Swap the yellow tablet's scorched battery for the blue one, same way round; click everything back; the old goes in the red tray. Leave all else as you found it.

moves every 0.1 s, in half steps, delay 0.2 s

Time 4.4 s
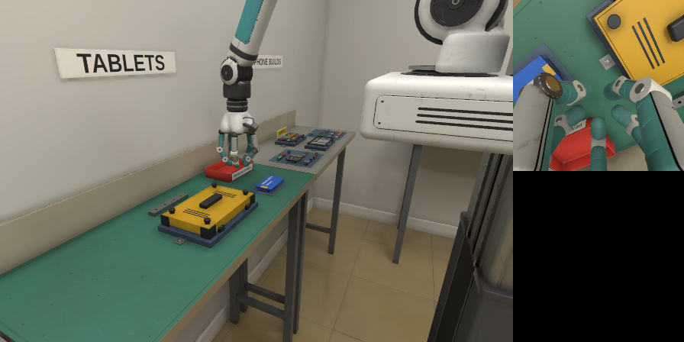C520 R482571460501600500412500548026t500475645i519494645m511516645r489516645l481494645e527423427

R441514471502536501500
R451512477502528501500t500506497i491503496m495493496r505493496l509503496
R466508484499518502500t500501500i501500501m501501501r499501501l499500501
R482502493499508502500
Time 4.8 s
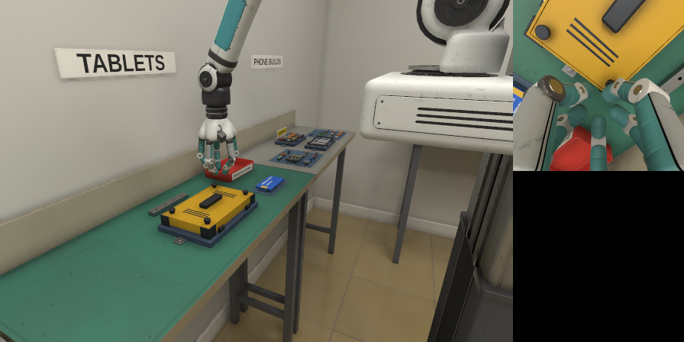C520 R469575454501600501427500568024t500478646i518494645m511515645r489515645l482494645e519428424

R497500497
Ri503499501l497499501
Rm501501500r499501500
hold
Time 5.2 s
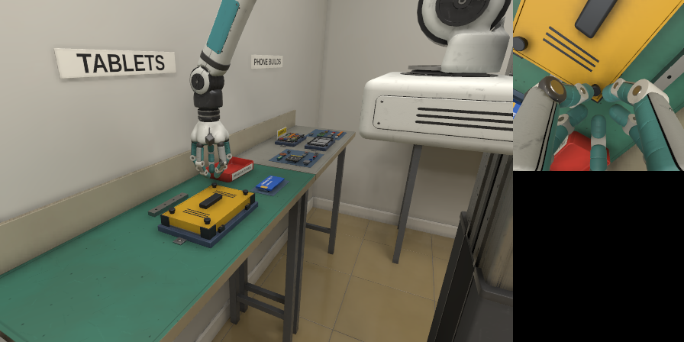C520 R467575453500600500430500571027t500478647i520493647m512517647r488517647l480493647e518429423

hold
R504498501
R504496501
hold
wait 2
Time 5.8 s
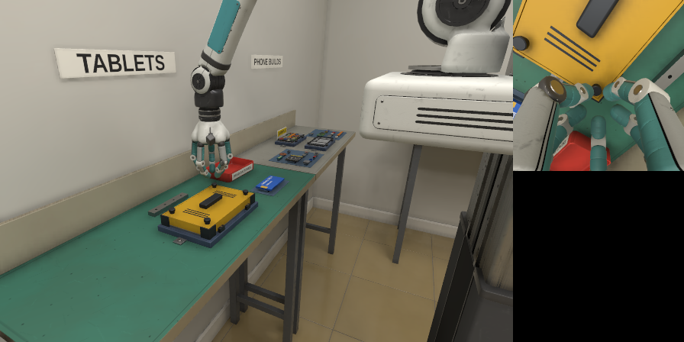C520 R467575453500600500429500571028t500478647i521493647m513518647r487518647l479493647e519429423

R506508502
R507518504
R507526504
R503530503
R503528500
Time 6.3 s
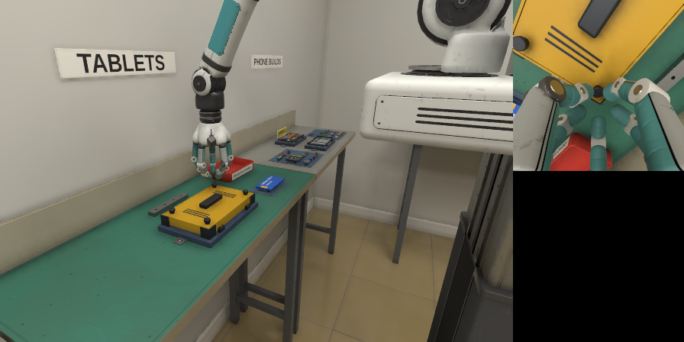C520 R468578454500600500429500571028t500478647i521493647m513518647r487518647l479493647e517431425

R503522500
R503514500
R502508501
hold
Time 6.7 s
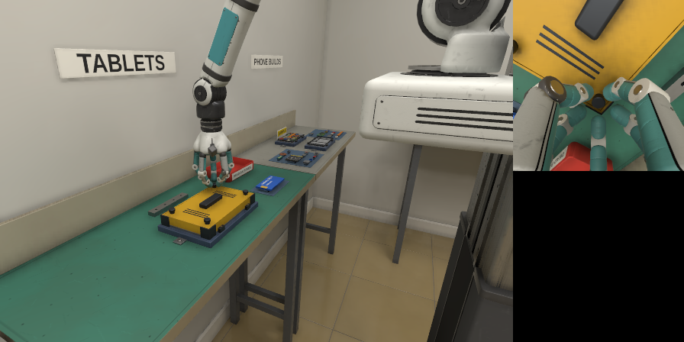C520 R468584454500600500429500571028t500478647i521493647m513518647r487518647l479493647e516435426

R503500500
hold
hold
R503502500
R503504500
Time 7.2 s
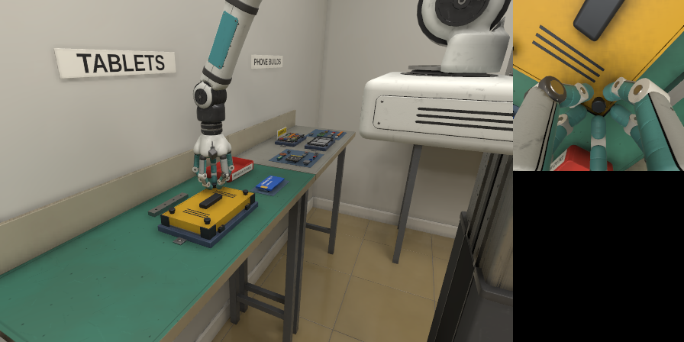C520 R468585454500600500429500571028t500478647i521493647m513518647r487518647l479493647e515436426

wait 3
R502500501t500502500i498501500m499499500r501499500l502501500
Rt500505500i495502500m497496500r503496500l505502500
Rt500505500
Rt500505500i495502500m497496500r503496500l500500499
Rt500505500i495502500m497496500r503496500l499500500
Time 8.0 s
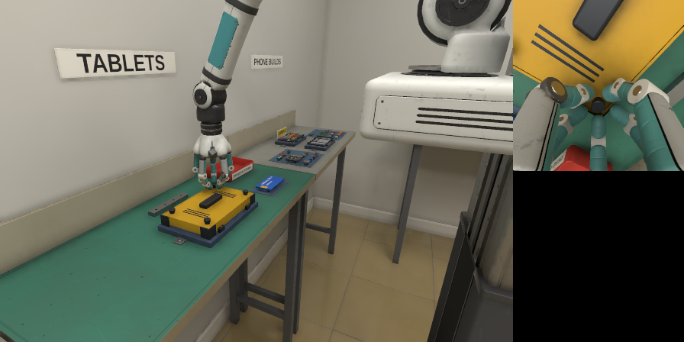C520 R468584454500600500429500571021t500482647i517495647m511515647r489515647l482494647e515436426

Rt500505500i499500500m497496500r503496500
Rt500500499m497496500r503496500
Rt500499499m499499500r503495500
Rt500507496i491503495m495493495r505494495l508503496
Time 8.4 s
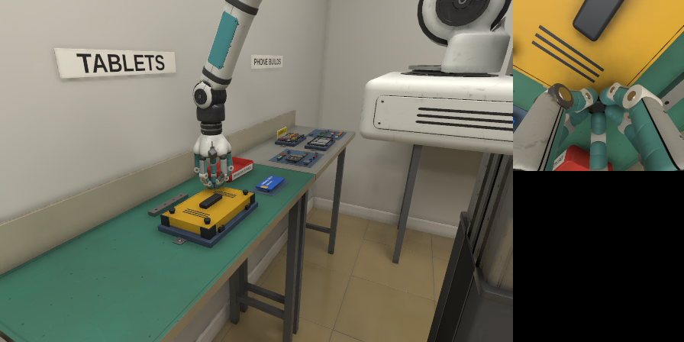C520 R468584454500600500429500571013t500485647i516495647m508511647r492511647l481494647e515436426

R504502498500502500500t500520489i476508484m487483485r513483485l523507486
Rt500529481i465511471m480473472r519474472l533510474
Rt500530479i464511468m479470468r522471468l530509474
Ri464510470m479470469l529509476
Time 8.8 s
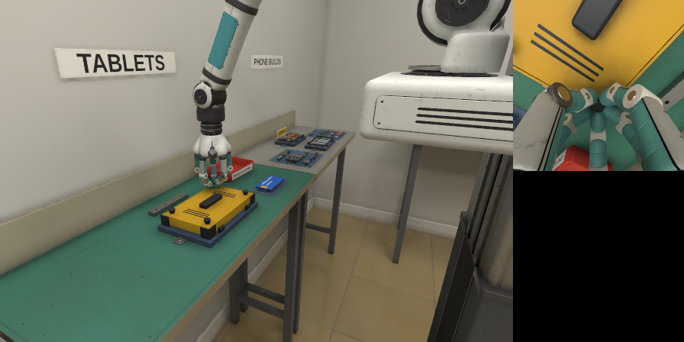C520 R468585454500600500430500571009t500486646i513497646m507510646r493509646l488496643e515436426

Rt500528480r521471469
Ri464509470m480470469
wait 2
R503494503
R503490503
R503484500
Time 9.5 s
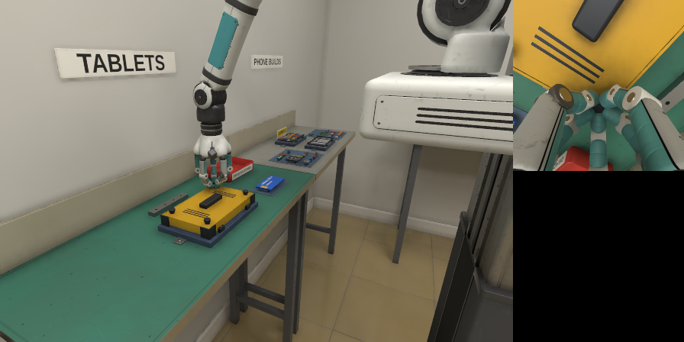C520 R468585454500600500430500571008t500487646i513497646m506510646r493509646l488497643e515436426

R503480500
R502476501
R502474501i464508469l528508477
R499472502
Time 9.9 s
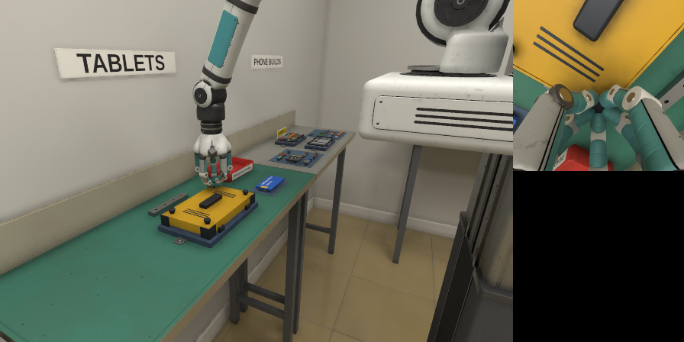C520 R468582454500600500430500571008t500487646i513497646m506510646r493509646l488496643e516434425

R492466501
R463470503
R432480505
R408494508
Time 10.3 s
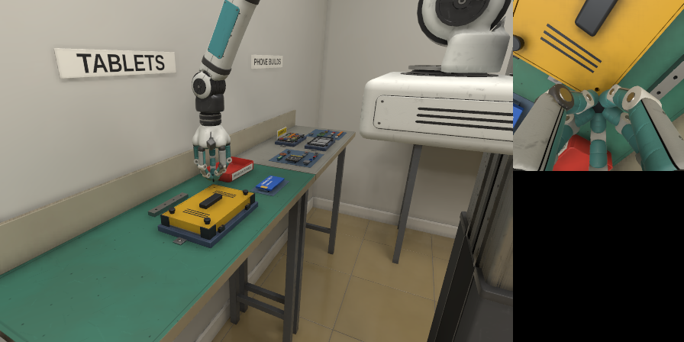C520 R464576454500600500430500571008t500486646i513497646m506510646r493509646l488496643e517431424

R403506509m481469470r522472469
R423530507
R451548505
R477548502
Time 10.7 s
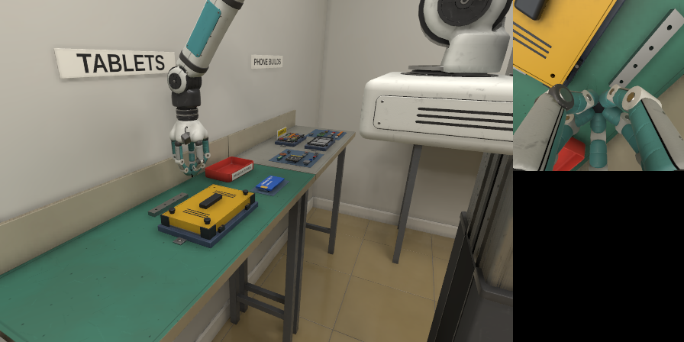C520 R445578456501600500430501571008t500486646i513497646m507510646r494509645l488496643e510443423

R494536500
R502520501
hold
hold
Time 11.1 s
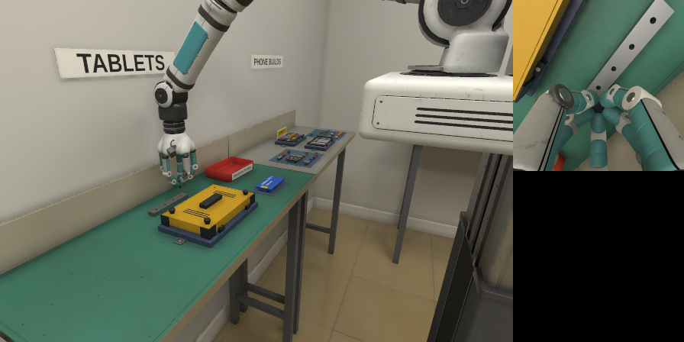C520 R442586456501600500430500571008t500486646i513497646m507510646r494509645l488496643e507451424

Ri463508468m481469469l527508478
hold
R504508498
R505518497500498500500
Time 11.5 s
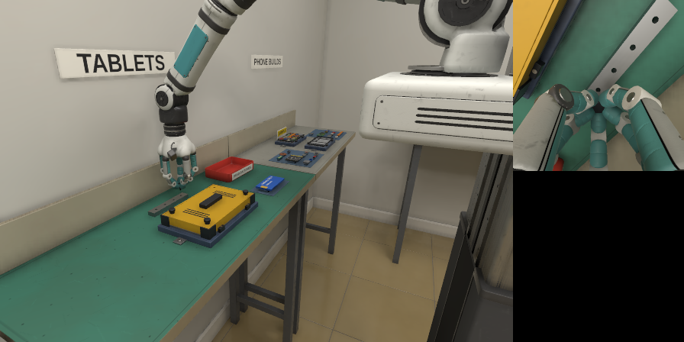C520 R442586456500600500430500571008t500486646i513497646m507509646r494509645l488496643e507451424

R504522498
R502520501
R504518501
R504512501
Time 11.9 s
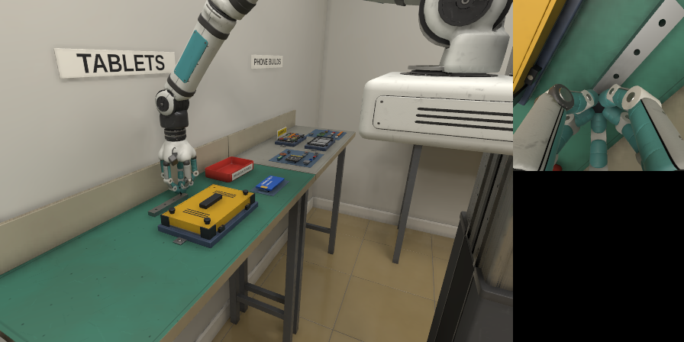C520 R442591456500600500429500571008t500486646i513497646m507509646r494509645l488496643e506454424

R503504500
hold
hold
hold
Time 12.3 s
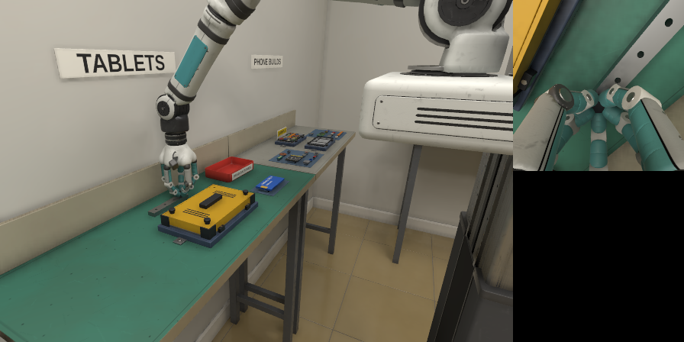C520 R442593456500600500429500571008t500486646i513497646m507509646r494509645l488496643e505456424

Rt501523485i470507477m485475478r517477478l521506485
Rt500508496i489502494m494491494r506492494l508502496
Rt500499500i500500501m500500501r500501500l500500501
Ri501500500m500501500l500500499
Rt500500499i500500499m500500499r500500499l500500499
Rt500500499i500500499m500500499r500500499l500500499
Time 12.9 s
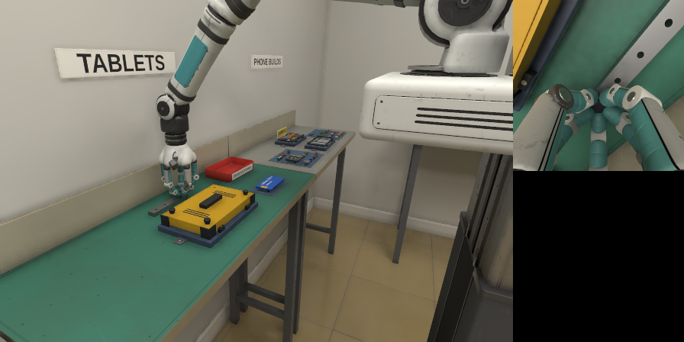C520 R442592456500600500429500571012t500484647i515496647m508511647r493511646l487496644e505456424

Rt500498499i502499499m501501499r499502499l498499499
Rt500494500i505497499m504506499r495506500l492497501
Rt500494500i506497499m505507499r495507500l490496502
Ri504498501m504505501r496505501l492497503
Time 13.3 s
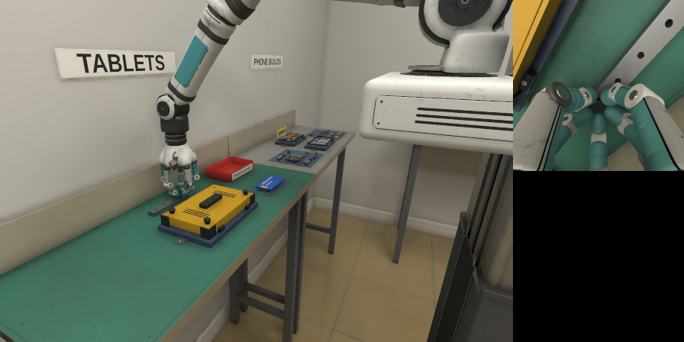C520 R442593456500600500429500571017t500482646i517495646m509513646r491513645l484495643e505456424

R502496501t500499500i502499501l497499502
R502484501
R504466501l502501500
R508442499l502501500
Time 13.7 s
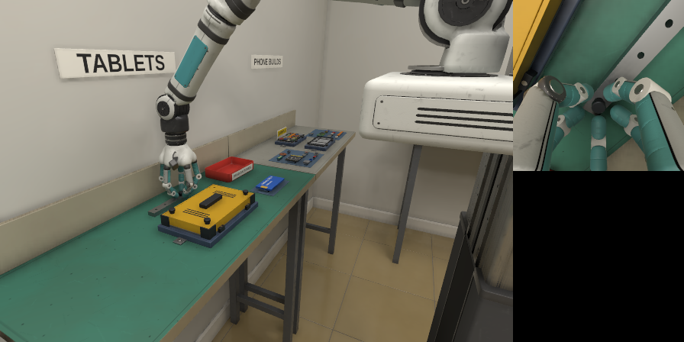C520 R442592456500600500429500571028t500478646i521493646m513518646r487518646l477492646e506455424

R520430496
R544440488
R574462482
R592480476
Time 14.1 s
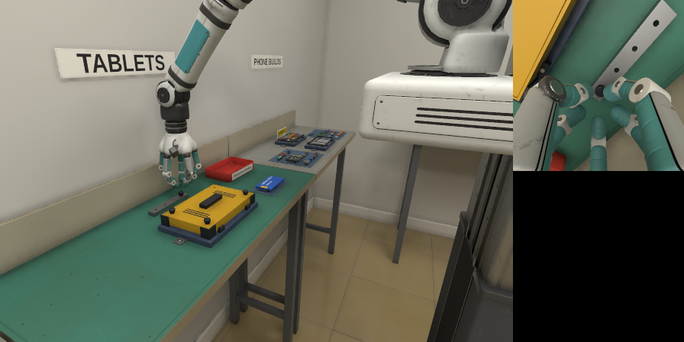C520 R445580455500600500429500571028t500478646i521493646m513518647r487518646l479493646e510442423

R600492472
R606498472
R606500472
R606500472
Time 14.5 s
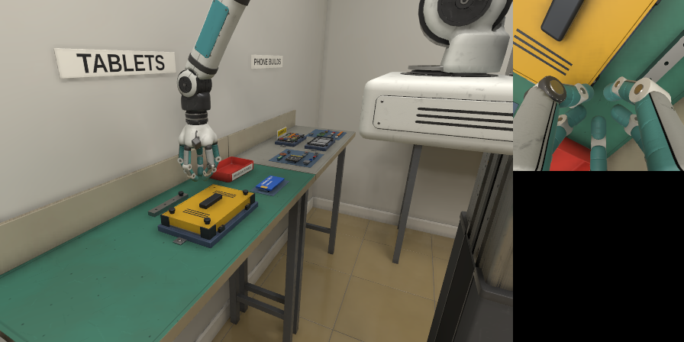C520 R464577449500600500429500571028t500478646i521493646m513518647r487518646l479493646e517429422

R600502472
R585510478
R564520484
R536528492
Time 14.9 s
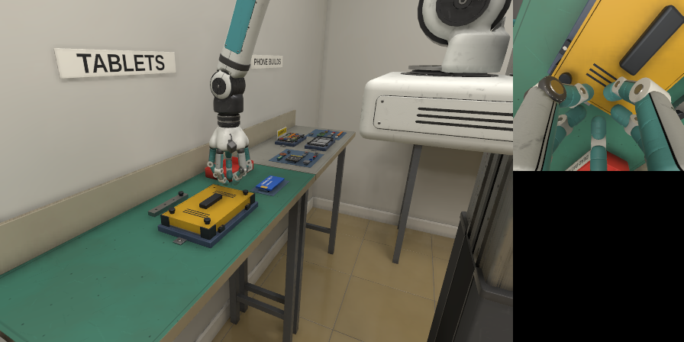C520 R487578443500600500429500571028t500478646i521493646m513518647r487518646l479493646e523422422

R514528496t500501500i499500500m499499500r500499500l501500500
R503522500t500505500i495501500m497496500r502497500l504501500
R503514500
R503506500t500505500i495502500m497496500r503497500l504501500
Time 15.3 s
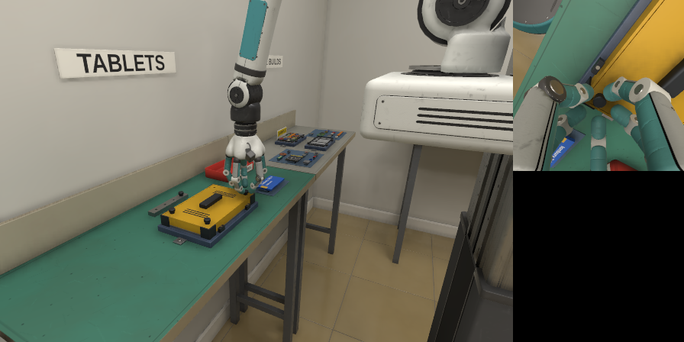C520 R492583441500600500429500571027t500479646i521493647m513518647r487517646l479493646e522425423

Rt500505500i495502500m497496500r503497500l504501500
Rt500499500i495502500m497496500r502496500l504501500
Rt500499500i495502500m498497500r502496500l504501500
Ri499500499m500500499r503496500l504502500
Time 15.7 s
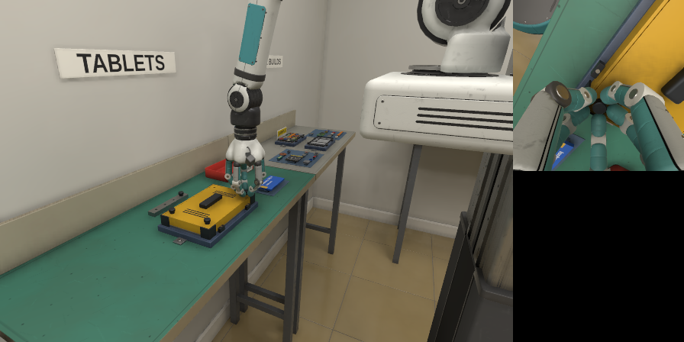C520 R492584441500600500429500571016t500484647i515495647m509513647r491513646l484495646e521426424

Rr501500500l505502500
Rt500504498i494503497m496494497r503496497l505502497
Rt500513493i481507489m488484489r510486489l516505489
Rt500521486i468511476m481474477r517475477l527509477
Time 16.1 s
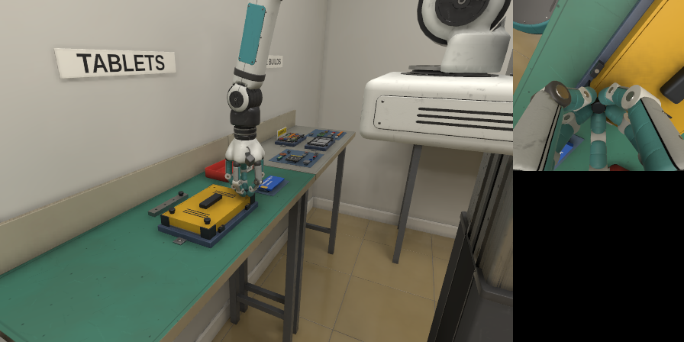C520 R492584441500600500429500571016t500483647i515495647m509513647r492512647l487496647e521426424

Rt500524482i462513466m477468467r522470468l535512468
R503496503i463513467m478469468r522471469
R504490501l534511469
R503484500
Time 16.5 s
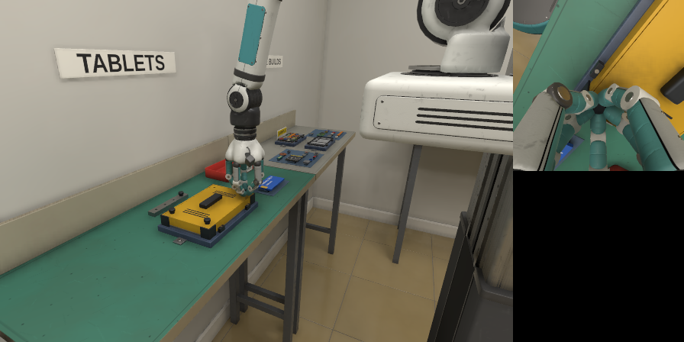C520 R492585441500600500429500571009t500487644i512495646m507511646r493510645l489496645e521426424

R503480500t500522484
R504476501m479469468
R503474500
R499474502
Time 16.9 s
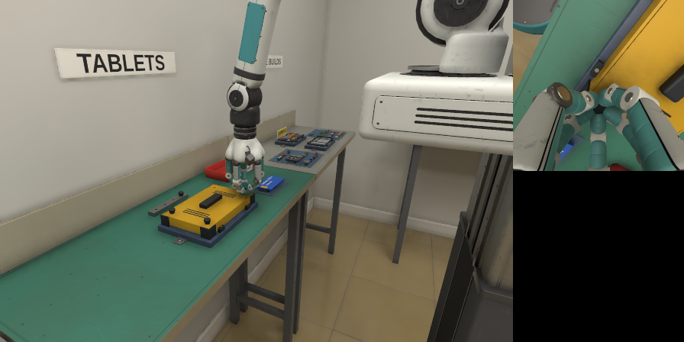C520 R492583441500600500429500571009t500488644i512495646m507511646r493510645l489496645e523424423

R490468502
R469470505
R444478507i464514467l533512470
R421488509
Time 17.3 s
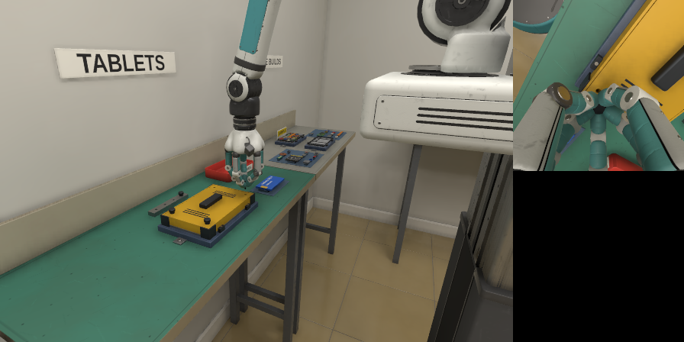C520 R490577442500600500429500571009t500487644i512495646m507511646r493510645l489496645e525420421

R409496511
R403498512
R403498512
R403498512
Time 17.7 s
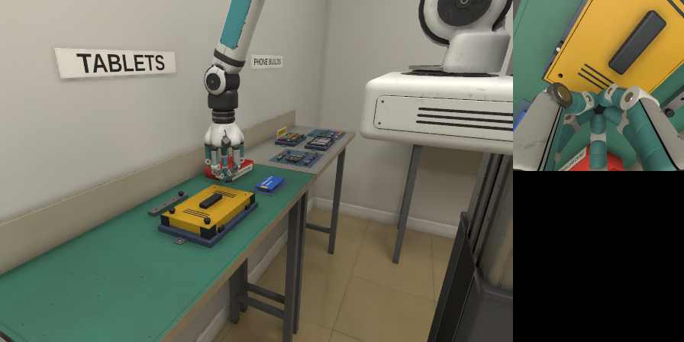C520 R472575444501600500429500571009t500488644i512495646m507511646r493510645l489496645e519426419

R405498513
R407504513
R413514510
R435534508
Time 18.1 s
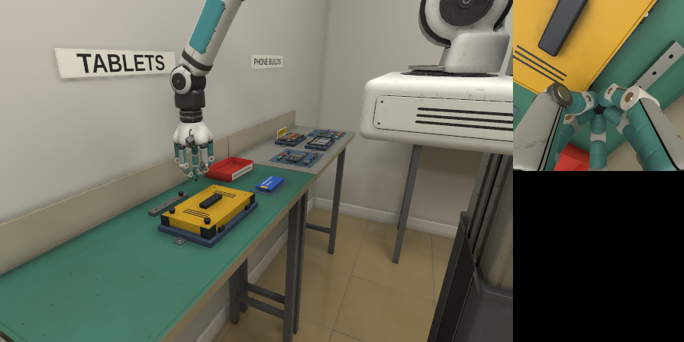C520 R451575447501600500429500571009t500488644i512495646m507511646r493510645l489496645e511437419

R461548506500500503500
R483546504
R496532502i463514466m479468467r522472470
R503514500
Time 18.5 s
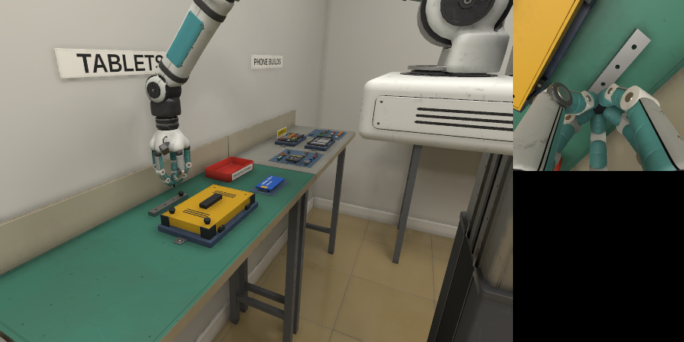C520 R438583448501600500429500571009t500488644i512495646m507511646r493510645l489496645e505449420

hold
R504498501
hold
R502500501
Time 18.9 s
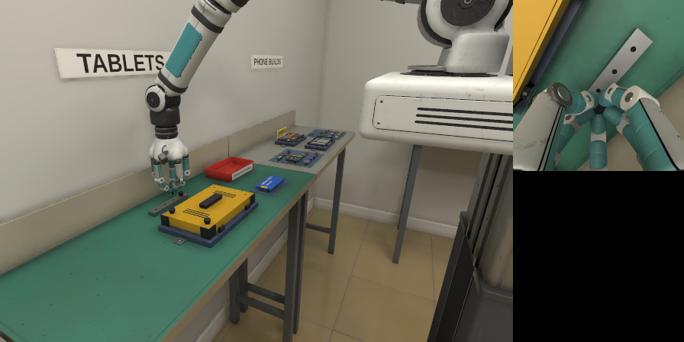C520 R438586448500600500429500571009t500488644i512495646m507511646r493510645l489496645e505451420

R503508500
R503518500
R503524500
R502522501
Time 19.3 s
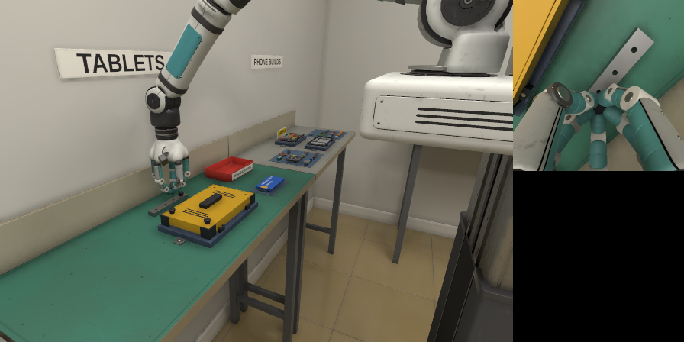C520 R438589448500600500429500571009t500488644i512495646m507511646r493510645l489496645e504452420

R503516503
R503510503t499521485i463515466l532512471
hold
R503500500
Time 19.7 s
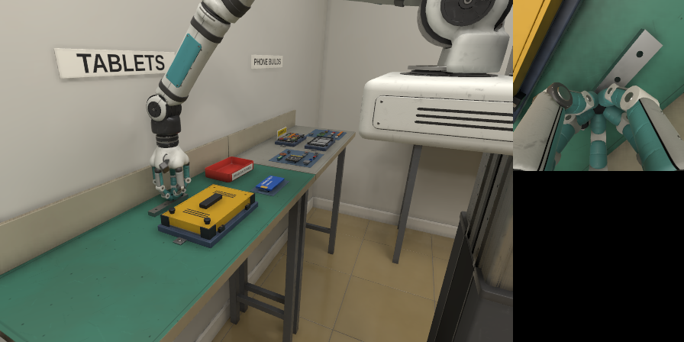C520 R438592448500600500429500571009t500488644i512495646m507511646r493510645l489496645e503456420

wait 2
Rt500511493i479509485m488481486r512484487l518507487
Rt500501500i499500500m500499500r500499500l501500500
Rt500499500i501500500m500501500r500501500l499500500
hold
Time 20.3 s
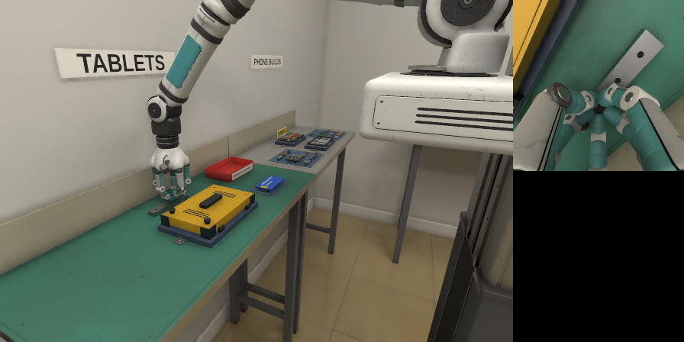C520 R438593448500600500429500571010t500487644i512495646m507511646r493510645l488496645e503456420

Rt500500499i500500499m500500499r500500499l500500499
Rt500499499i500500499r500500499l500500499
Rt500495499i504499499m503503499r498503499l496499499
Rt500492501i507498499m505505499r496506500l492498500
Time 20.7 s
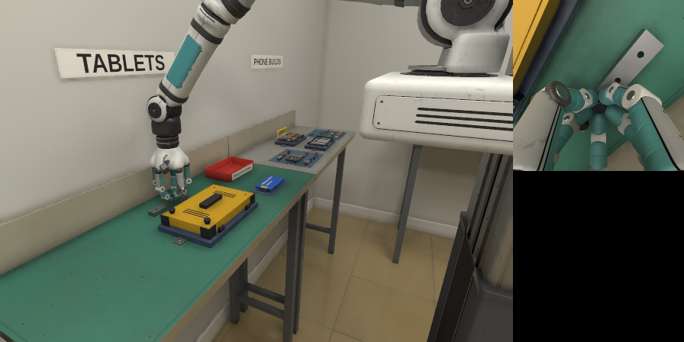C520 R438593448500600500429500571014t500485644i515494647m509513646r491512646l486496646e503456420

Rt500494502i507499500m505505500l493498501
Ri504499501m503503501r497504501
R503490500t500500501i501500501m501501501
R503478500
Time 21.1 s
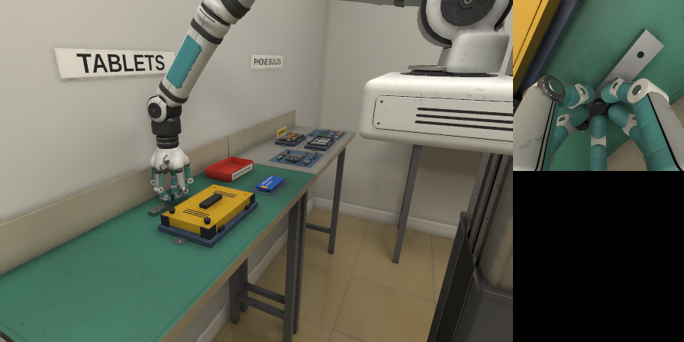C520 R438593448500600500429500571027t500478645i521493646m513517646r488517646l480494646e503456420

R504458498
R507438495
R516434482
R531446461
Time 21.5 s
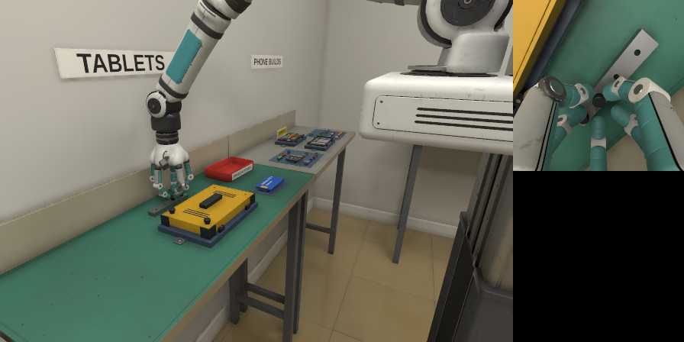C520 R439585448500600500429500571028t500478646i521493647m513518646r487518646l479494646e505449419

R546466440
R557486428
R560496420
R562498419
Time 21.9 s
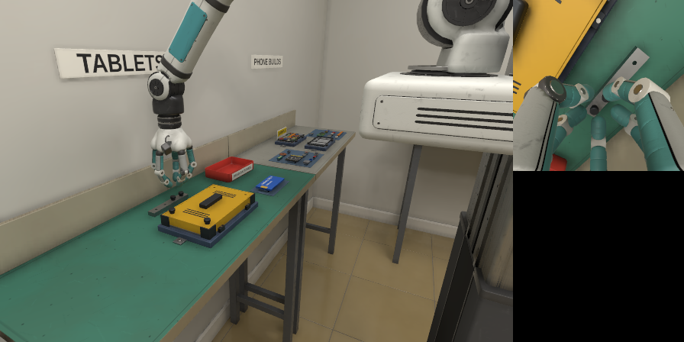C520 R445577438499600500429499571028t500478646i521493647m513518646r487518646l479494646e509436413

R562498419
R562498419
R560500420
R559500422
